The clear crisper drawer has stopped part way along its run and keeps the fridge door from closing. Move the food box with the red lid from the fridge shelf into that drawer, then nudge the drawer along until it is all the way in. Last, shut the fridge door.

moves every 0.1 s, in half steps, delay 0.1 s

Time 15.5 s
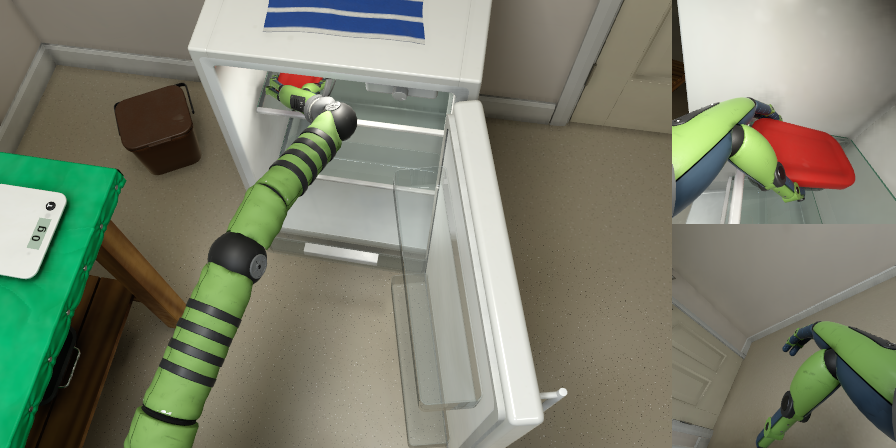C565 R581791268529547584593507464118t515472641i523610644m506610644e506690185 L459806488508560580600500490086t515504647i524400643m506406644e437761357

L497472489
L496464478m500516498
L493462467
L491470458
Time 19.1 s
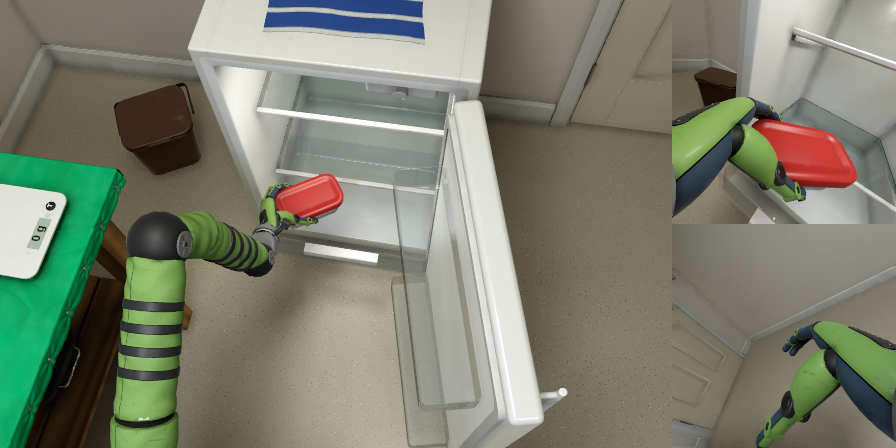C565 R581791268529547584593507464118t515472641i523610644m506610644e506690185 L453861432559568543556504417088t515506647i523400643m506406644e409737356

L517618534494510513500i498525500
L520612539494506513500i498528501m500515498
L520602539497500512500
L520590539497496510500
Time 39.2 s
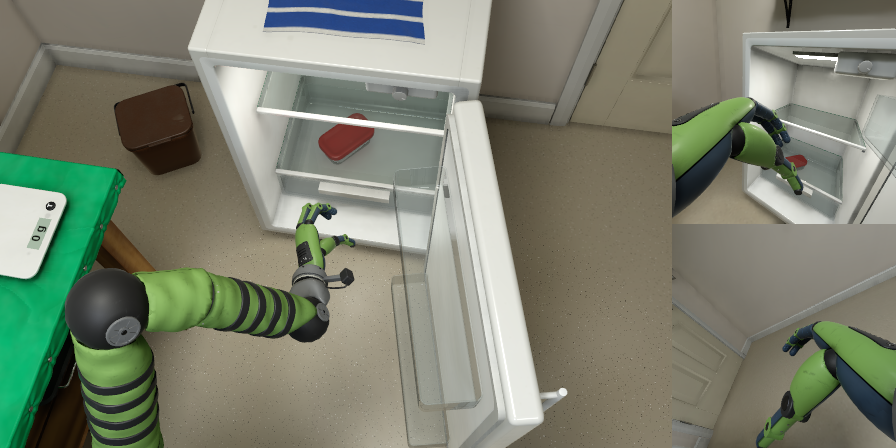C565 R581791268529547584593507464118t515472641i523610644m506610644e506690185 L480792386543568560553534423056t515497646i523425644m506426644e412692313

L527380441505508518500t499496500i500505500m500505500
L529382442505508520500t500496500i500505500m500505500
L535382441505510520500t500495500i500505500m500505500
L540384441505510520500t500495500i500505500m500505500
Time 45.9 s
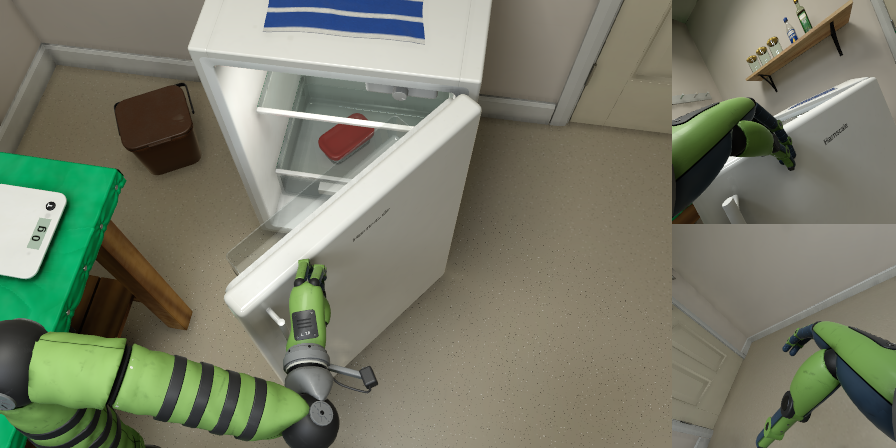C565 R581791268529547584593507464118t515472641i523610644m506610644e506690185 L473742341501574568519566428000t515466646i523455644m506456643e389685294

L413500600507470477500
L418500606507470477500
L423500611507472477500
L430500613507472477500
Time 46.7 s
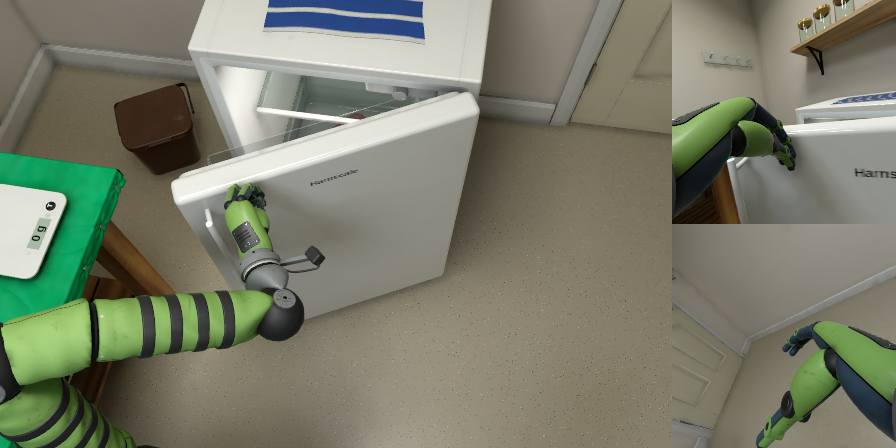C565 R581791268529547584593507464118t515472641i523610644m506610644e506690186 L448743379497569573559560446000t515466646i523455644m506457643e380686294

L468498620507476477500
L474498613508480479500
L480500598507482481500
L484498587504486485500t500497500i500502500
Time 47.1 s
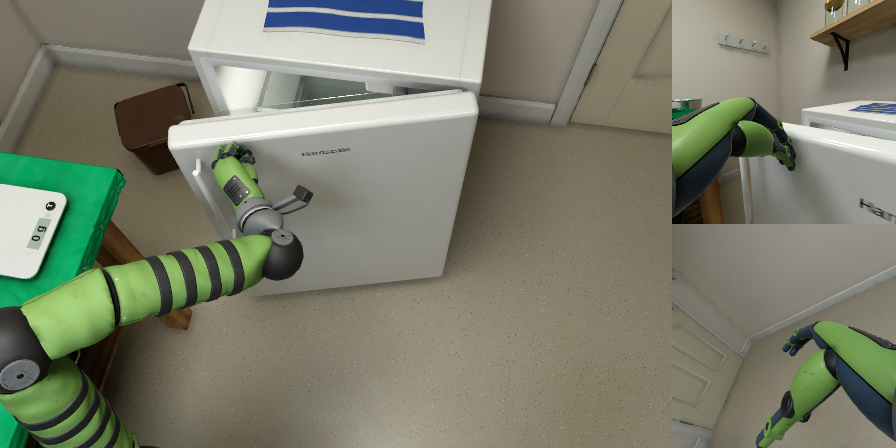C565 R581791268529547584593507464118t515472641i523610644m506610644e506690186 L442743400496567574573553457000t515466646i523456643m506456643e387686299

L487498573504488487500
L490498564503490488500
L493498552505492491500
L496498545502492492500
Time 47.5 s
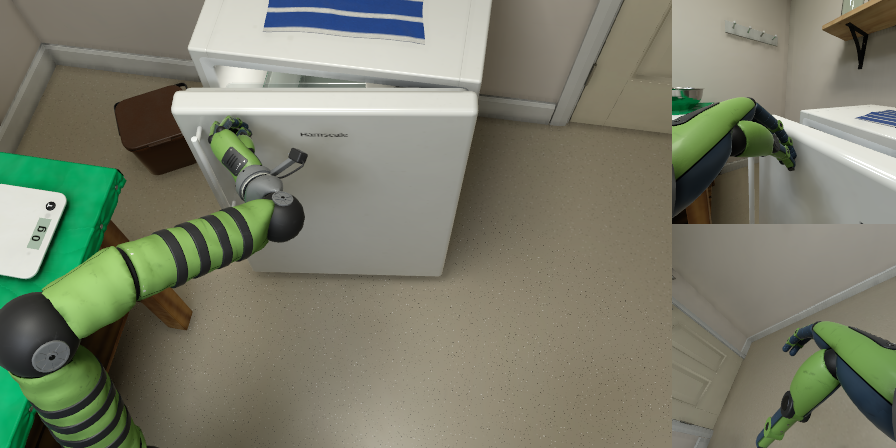C565 R581791268529547584593507464118t515472641i523610644m506610644e506690186 L440743413495566575580547464000t515466646i523456644m506456643e393688303

L493498538502494494500
L495498534502494494500
L496498530504496495500i500501499
L496498528504496495500
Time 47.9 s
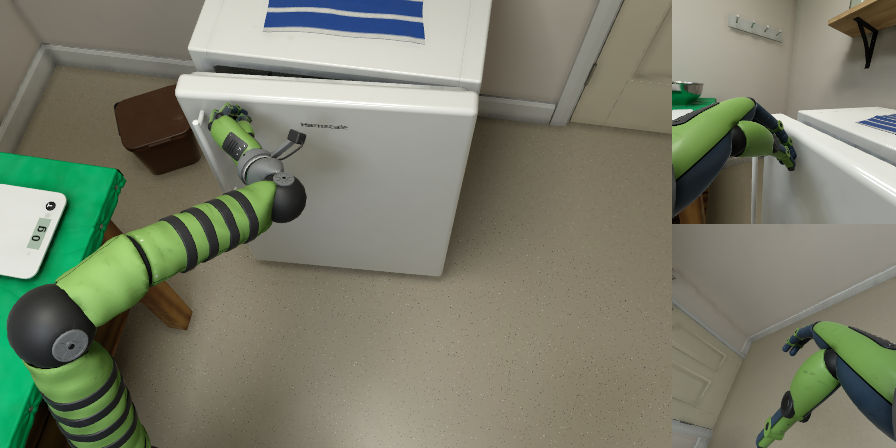C565 R581791268529547584593507464118t515472641i523610644m506610644e506690185 L439743420495565576583544467000t515466646i523456644m506456643e397689306

L497500526502496494500
L497498524501496496500
L498498516
hold
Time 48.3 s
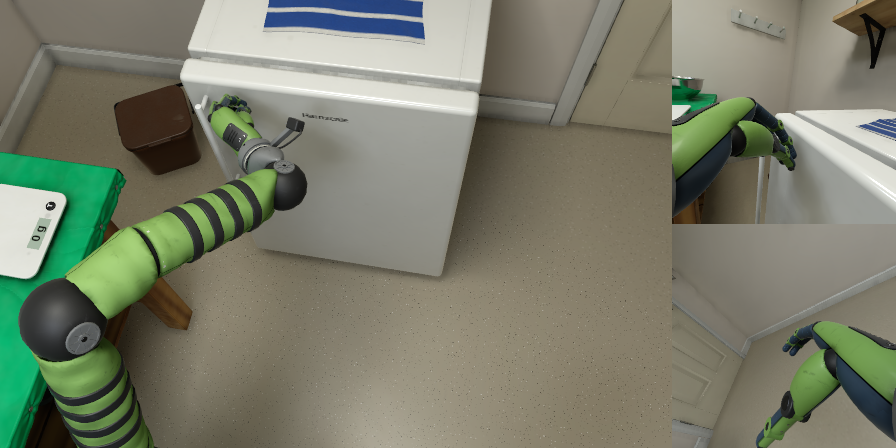C565 R581791268529547584593507464118t515472641i523610644m506610644e506690185 L439743425495564576585542470000t515466646i524455644m506456643e400690309

hold
Li499503499
hold
hold
Li499502499
L501496496
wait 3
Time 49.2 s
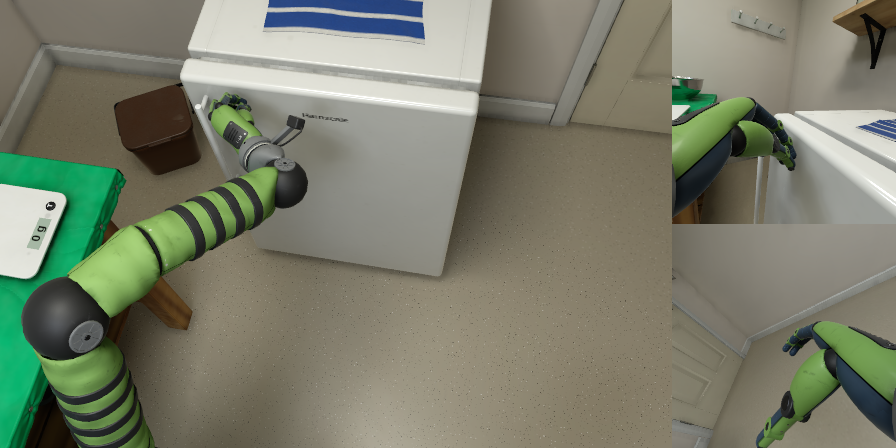C565 R581791268529547584593507464118t515472641i523610644m506610644e506690185 L439743425495564576585543470000t515466646i523455644m506456643e401690309

L494494476501500498500
L489490451499500496500t500510503i502489502m501487503
L485484427500502494500t500533503i502466503m501467504
L482482416500502492500t500546497i501458501m500456501
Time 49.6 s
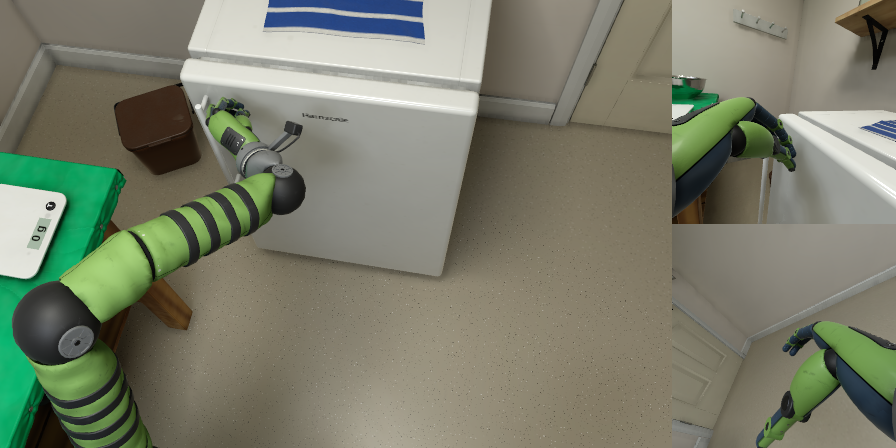C565 R581791268529547584593507464118t515472641i523610644m506610644e506690185 L438742421496564576586541470008t515471648i524448645m506448645e398689307

L482478412500502492500t500537494i499464498
L480474411500502492500i498478497m500480497
L479472413500502494500t500508497m500489498
L482470416500502494500
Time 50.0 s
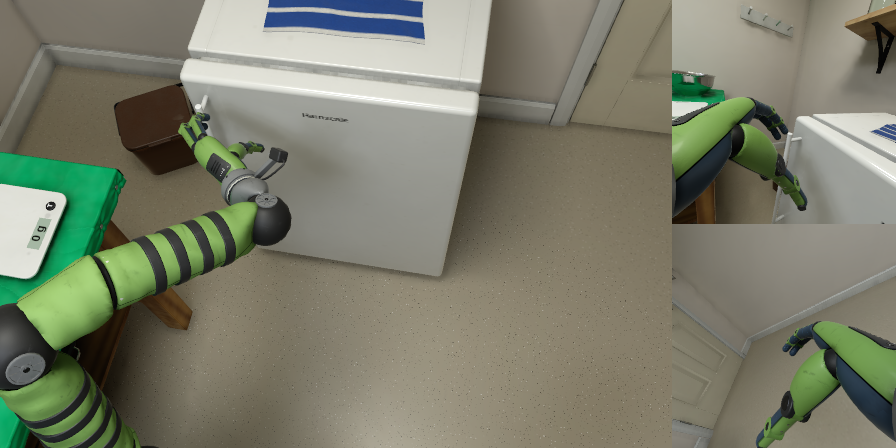C565 R581791268529547584593507464118t515472641i523610644m506610644e506690185 L435738406500564577587537469094t515514644i524404644m506406645e387687300

L485474429499502496500
L489478445499502496500i500499500m500499500
L493488467t501506500i500493500m500494500
Lt501511496i500488500m500488500
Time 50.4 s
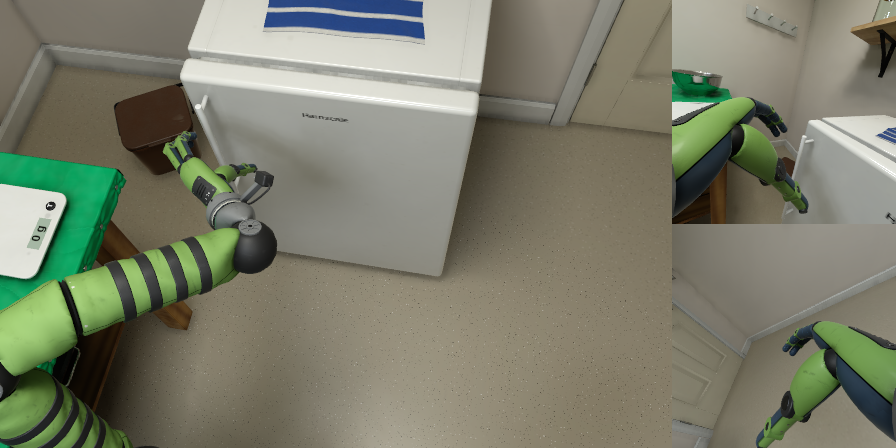C565 R581791268529547584593507464118t515472641i523610644m506610644e506690186 L433735395503564577588535468099t515516645i523402644m506402644e377687293

L497498495t500511497i500490500
hold
hold
Lm500499500
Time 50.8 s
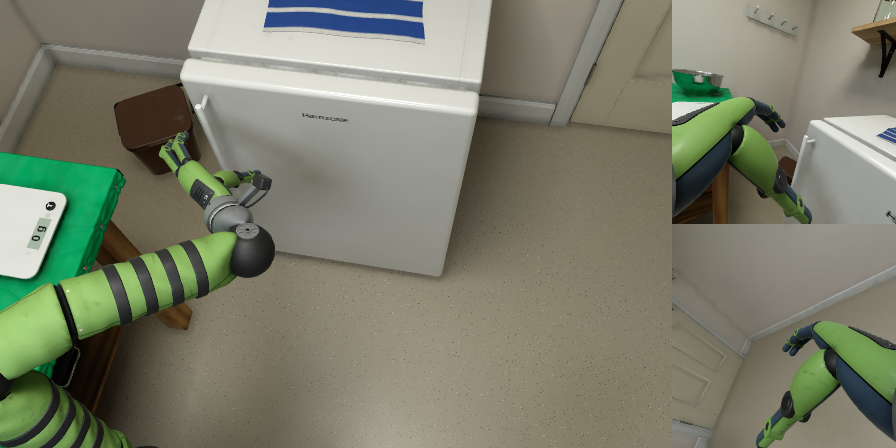C565 R581791268529547584593507464118t515472641i523610644m506610644e506690186 L433734393503564577588534468118t515528641i523390644m506390644e375687292

hold
hold
hold
hold
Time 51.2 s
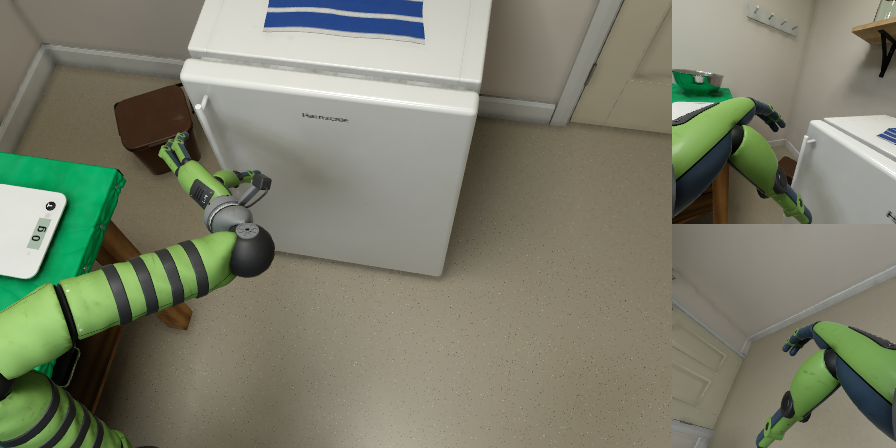C565 R581791268529547584593507464118t515472641i523610644m506610644e506690186 L433734393503564577588534468118t515528641i523390644m506390644e375687292

hold
hold
hold
hold
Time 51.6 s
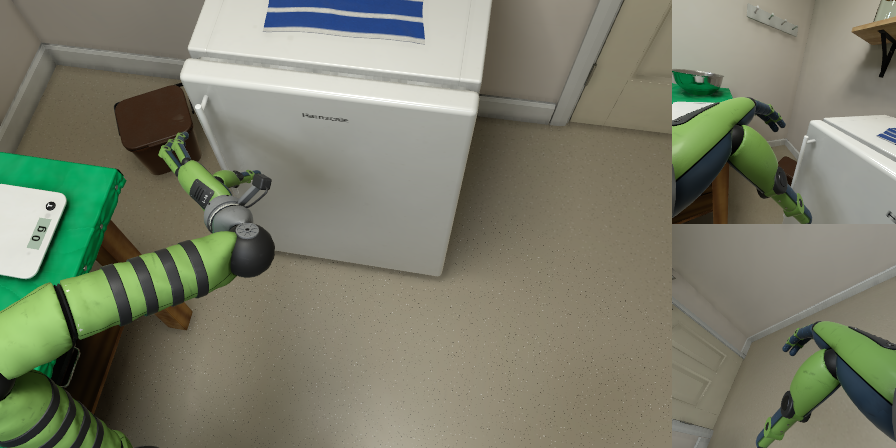C565 R581791268529547584593507464118t515472641i523610644m506610644e506690186 L433734393503564577588534468118t515528641i523390644m506390644e375687292

done
